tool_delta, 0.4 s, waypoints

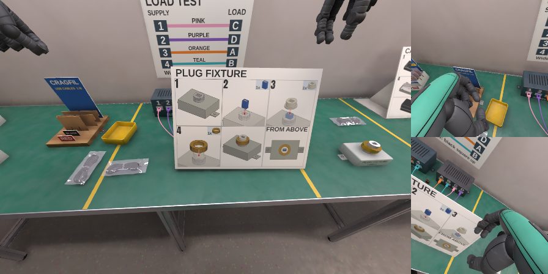R 249 43 339, -2 96 -28, 7 28 96, 40, tips 15 19 125, 24 74 125, 6 75 125, -10 40 66, -21 39 59. L -336 80 350, 33 90 27, 63 0 -78, 4, tips 18 -33 107, 18 -61 108, 6 -44 74, -10 -40 66, -22 -39 60. Base. Head 0 29. Camera 402, 0 68 74, 100 0 0

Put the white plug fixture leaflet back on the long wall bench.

R485492498500499500501t500500500i500500500m500499500r500500500l500500500 L500499500500500500501t500500500i500500500m500500500r500499499l500500500 B500500501 E504500
